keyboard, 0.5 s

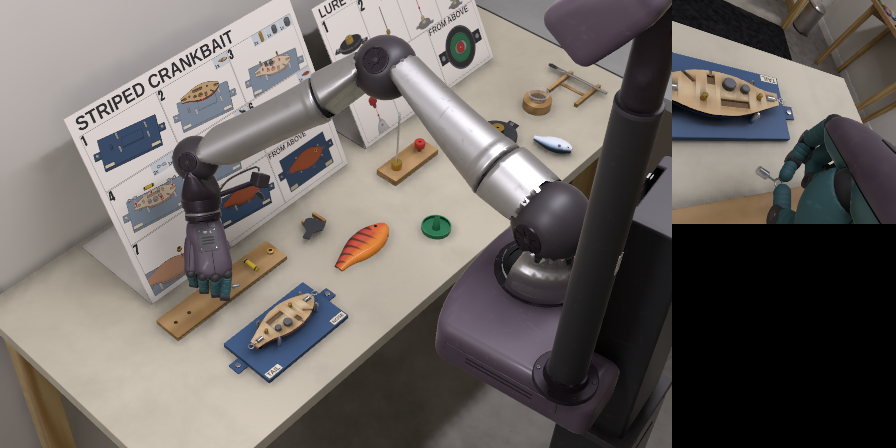R -186 1361 1169, -1 100 2, 20 2 -98, 0, tips 18 35 106, 19 54 109, 6 44 64, -10 42 58, -22 41 52. Base. Camera 1408, 0 71 70, 100 -1 0

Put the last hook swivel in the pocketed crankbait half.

> d33 r3 s13 q28
